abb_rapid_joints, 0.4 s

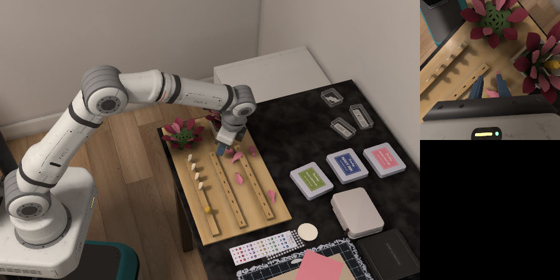R joints -23 35 83 9 73 34, 569 246 54, -23 6 -97, 27 96 0, 29. Torso joints 290. Base. Camera 642 -741 1258, -7 64 -76, 100 9 -2
MoveAbsJ [-22.5,35.5,83.0,8.9,72.6,34.4], vmax, fine, tool0;
g_MoveTo 29.2;
Set_torso [289.9];
Set_base [0.0,0.0,0.0];

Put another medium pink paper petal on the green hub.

MoveAbsJ [-18.2,53.5,55.8,20.0,102.1,32.3], vmax, fine, tool0;
Set_base [-0.3,0.0,0.0];
